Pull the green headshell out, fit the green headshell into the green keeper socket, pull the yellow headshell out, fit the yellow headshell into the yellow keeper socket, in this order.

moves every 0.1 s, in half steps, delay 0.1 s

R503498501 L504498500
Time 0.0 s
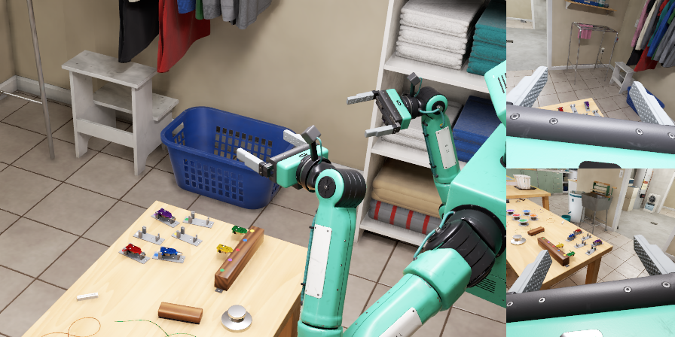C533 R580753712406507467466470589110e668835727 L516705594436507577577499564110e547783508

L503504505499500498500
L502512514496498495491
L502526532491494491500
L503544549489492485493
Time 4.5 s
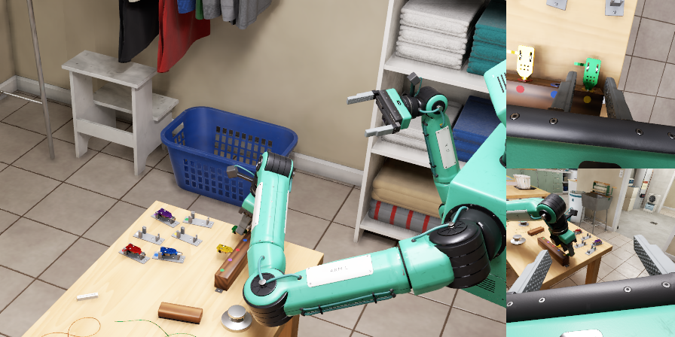C533 R581753712406507467466470589110e668835727 L510815669469594514540500592037e525786571

L496516502
L498508501
hold
hold
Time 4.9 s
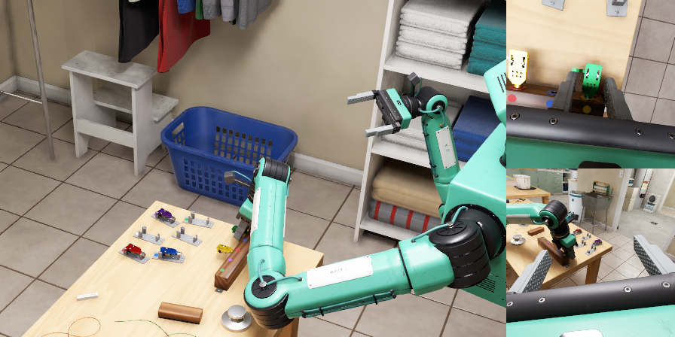C533 R581753712406507467466470589110e668835727 L509820670469594514540500592037e526788571

L502498499500500500463
hold
hold
hold
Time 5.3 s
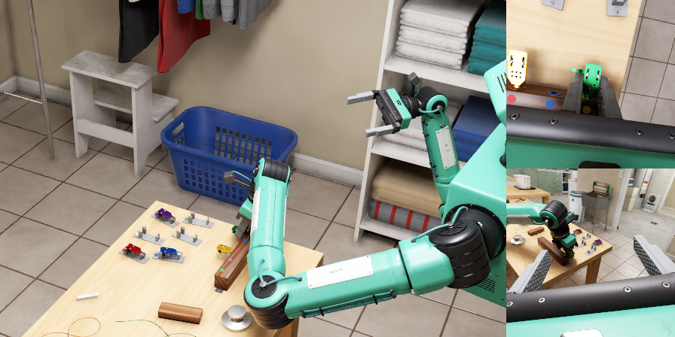C533 R581753712406507467466470589110e668835727 L508820670469594514540500592019e526788571

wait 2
L498498501
L495498503
L489498505
L485498507
L484498508
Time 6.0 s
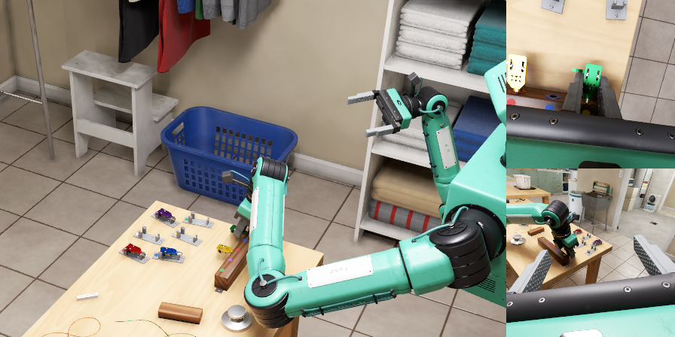C533 R581753712406507467466470589110e668835727 L507820670469594514540500592019e526788572

L486496504
L489482490
R503498496 L486468475
L481460454
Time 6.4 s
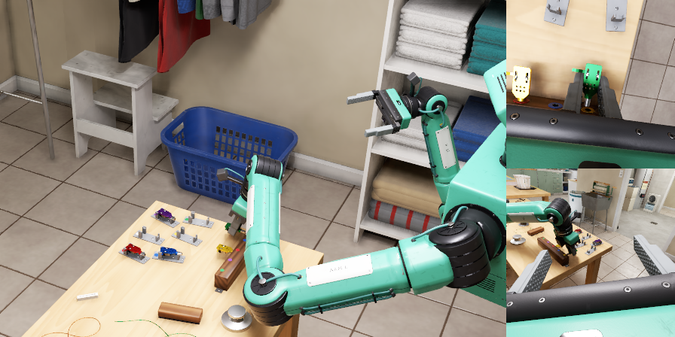C533 R581753713406507467466470589110e668835727 L503818670469594514540500592019e525787572

L473458433
L463472416
L459488407
L460502404
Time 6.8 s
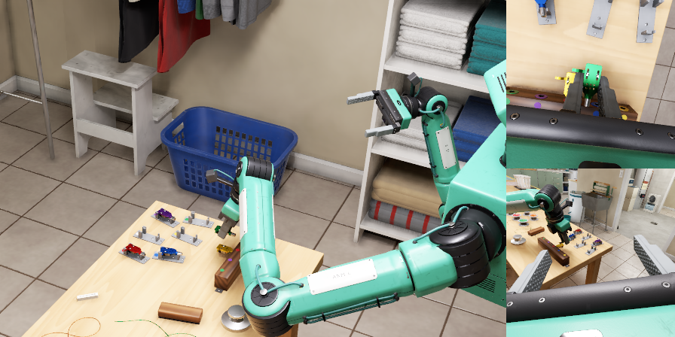C533 R581753712406507467466470589110e668835727 L496811655469594514540500592019e524782560

L463508407
L470522421
L478534438
L486534456
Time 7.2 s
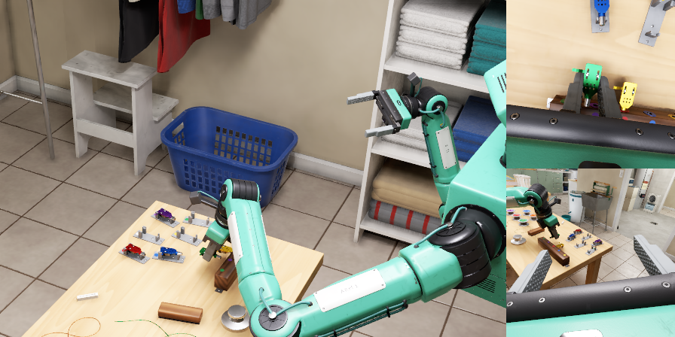C533 R581753712406507467466470589110e668835727 L489815636469594514540499592019e528781541

L494526472
L499514487
hold
L503498501
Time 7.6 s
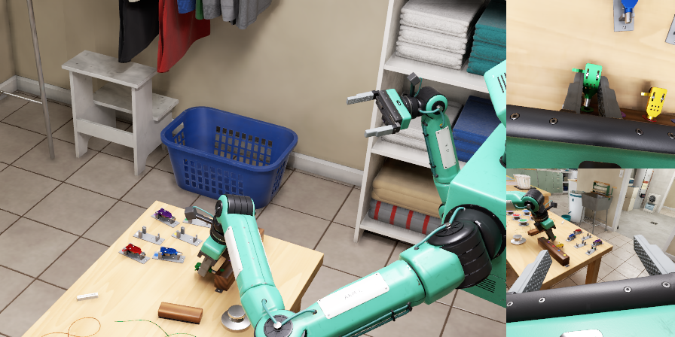C533 R580753712406507467466470589110e668835727 L487820631469594514540500592019e530782535

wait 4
L503496501
hold
L503498501
hold
hold
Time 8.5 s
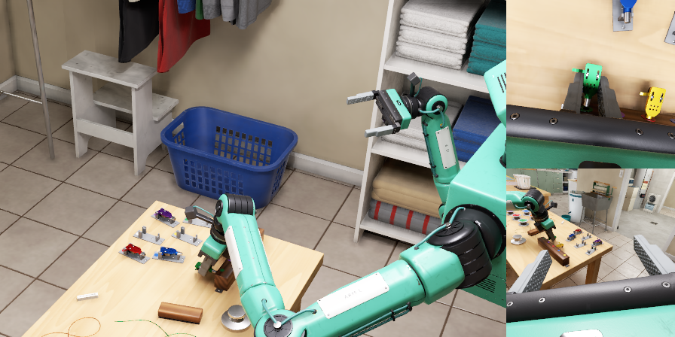C533 R580753712406507467466470589110e668835727 L487820631469594514540500592019e530782535

L504498498
L505498497
L507498497
L508496498
L510496498
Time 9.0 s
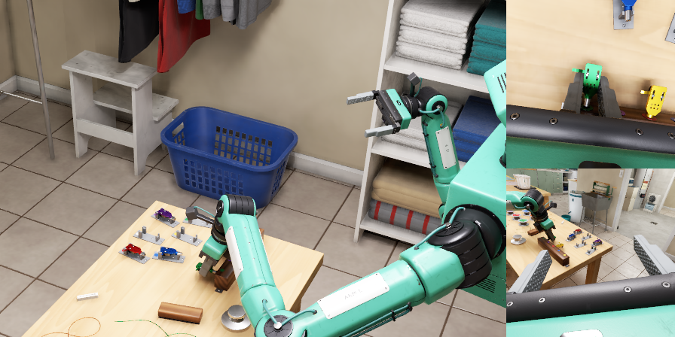C533 R580753712406507467466470589110e668835727 L488820631469594514540500592019e531782535

L512498497
L515498495
L517498494
L517498494
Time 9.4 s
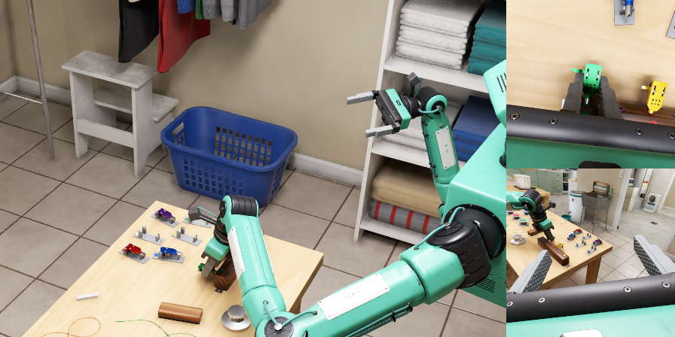C533 R580753712406507467466470589110e668835727 L489820630468594514540500592019e531782534

L515498495
hold
hold
R504498500 L504498500
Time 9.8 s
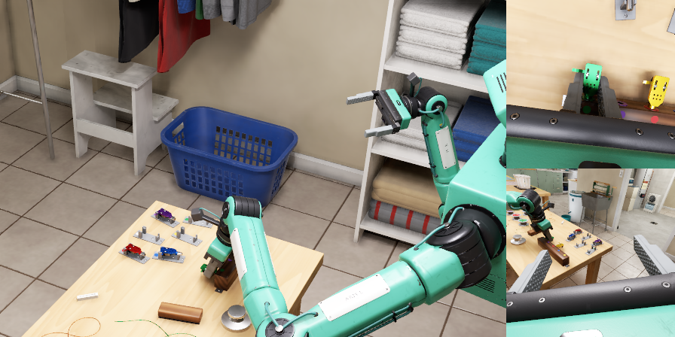C533 R580753712406507467466470589110e668835727 L491820630468594514540500592019e531782533

L501498502
hold
hold
L500498500
hold
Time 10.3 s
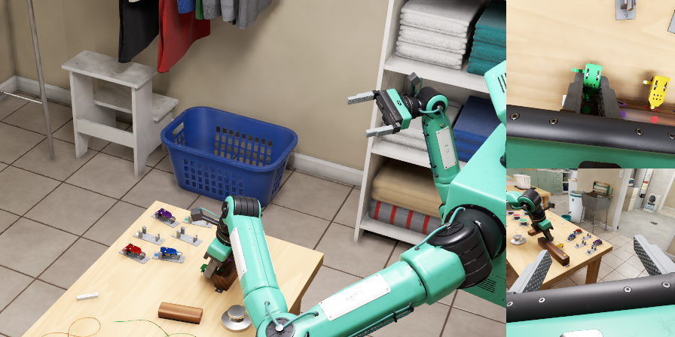C533 R581753712406507467466470589110e668835727 L491820630469594514540500592019e531782533

hold
L502498499
L504498498501500502519
hold
L504498500500500500500
hold
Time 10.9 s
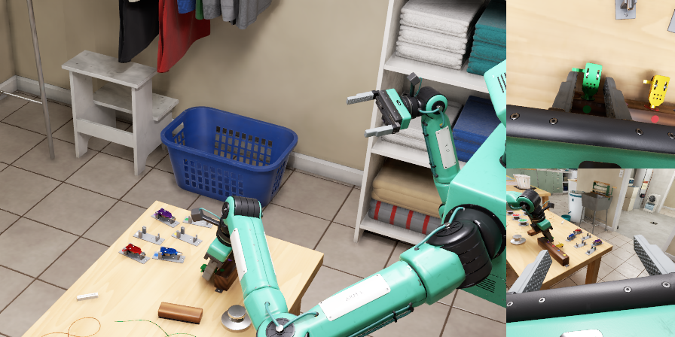C533 R580753712406507467466470589110e668835727 L491820630468594514540500592036e531782533

L502496499
L504488498
L507480497
L511470495
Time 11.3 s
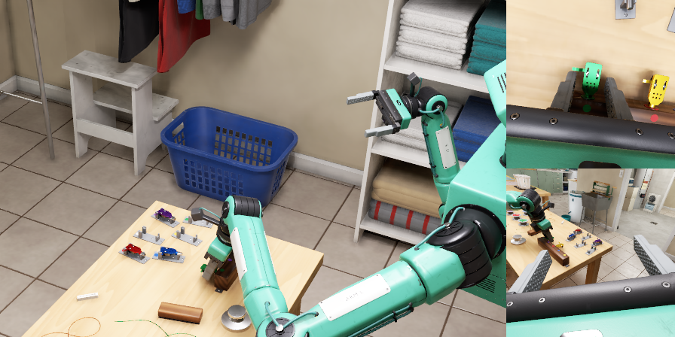C533 R580753712406507467466470589110e668835727 L491819630469594514540500592038e531781533

L514462498
L523460516
L531464538
L540478567
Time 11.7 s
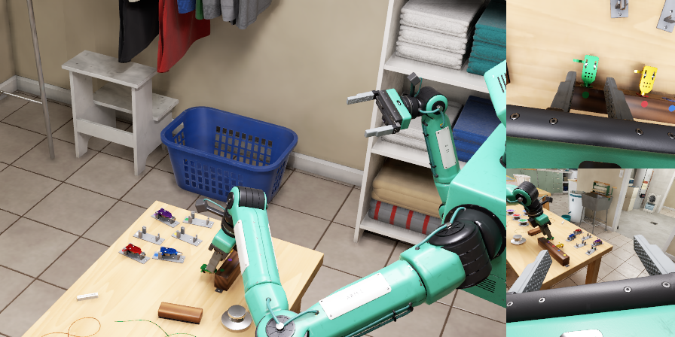C533 R580753712406507467466470589110e668835727 L493813629469594514540500592038e530779533

L544490585502500499500
L534496573
L521498545
L511498519
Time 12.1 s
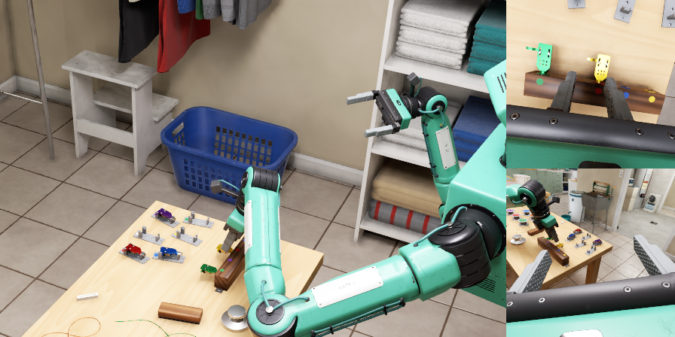C533 R580753712406507467466470589110e668835727 L502809646469594515540499592038e526782548

hold
hold
L502498499
L502500499
L498508501
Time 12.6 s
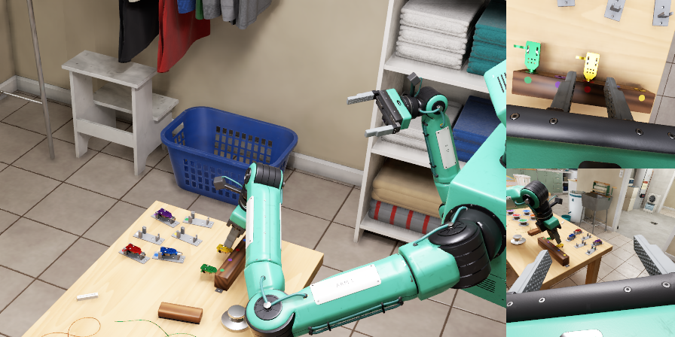C533 R581753712406507467466470589110e668835727 L503809648469594515540499592038e526782551

L495518503499500503500
L493530503
L491536504500500500500
L491532504
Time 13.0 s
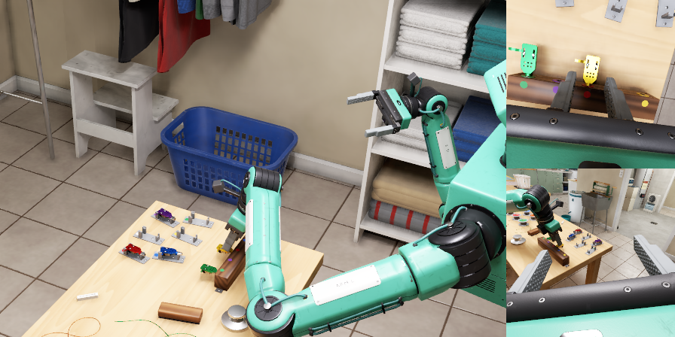C533 R581753712406507467466470589110e668835727 L502812649468594515540499592038e526784551

L493524503
L496514502
L498506501
hold
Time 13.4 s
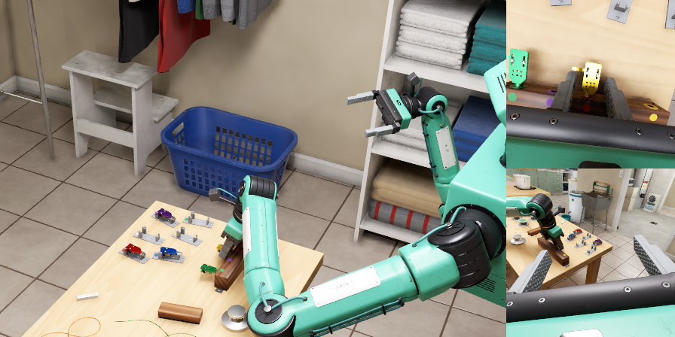C533 R580753712406507467466470589110e668835727 L500819650469594515540499592038e527786551

hold
L502498499500500500462
hold
hold
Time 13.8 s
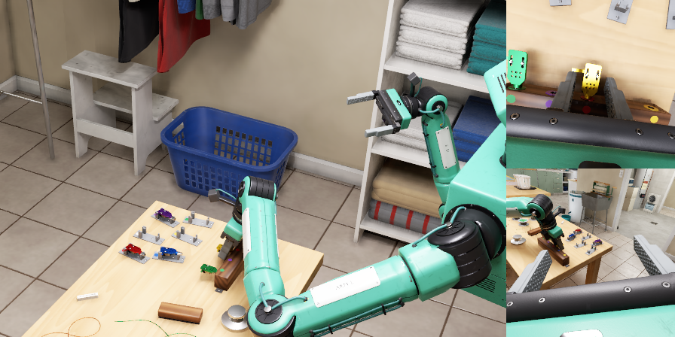C533 R581753712406507467466470589110e668835727 L500820650469594515540499592038e527786551

hold
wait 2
L499498503
L495498504
L489498505
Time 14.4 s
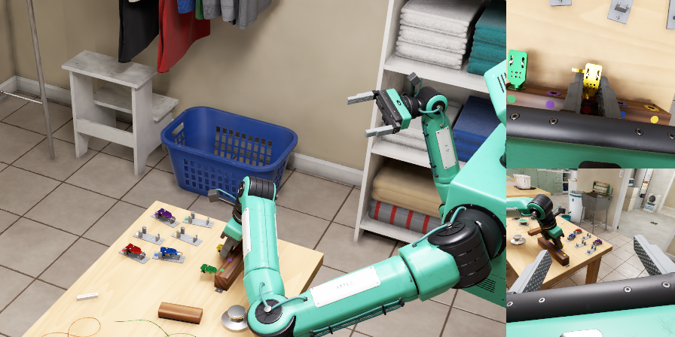C533 R581753712406507467466470589110e668835727 L499820650469594514540499592019e527786551

L485498507
L484498508
L489498510
L504496522
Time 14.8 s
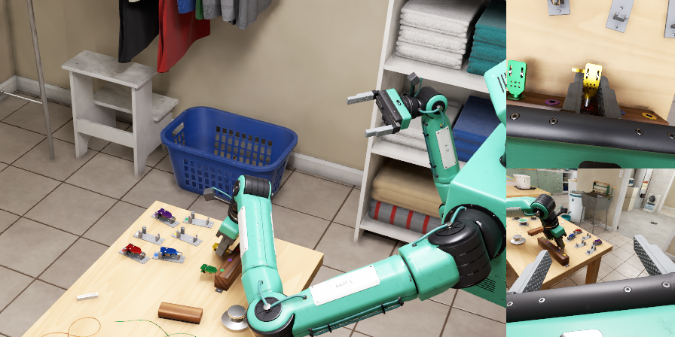C533 R581753712406507467466470589110e668835727 L497820651469594514540499592019e527786553

L519496540
L534498568
L544500585e495504584
L539498570
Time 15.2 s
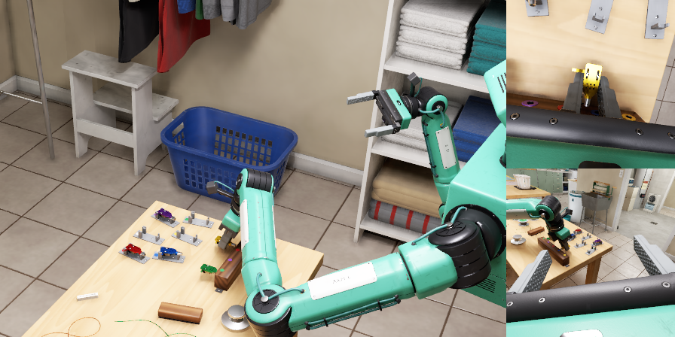C533 R581753712406507467466470589110e668835727 L498820658469594515540499592019e526787562

L527496543
L513498518
hold
hold
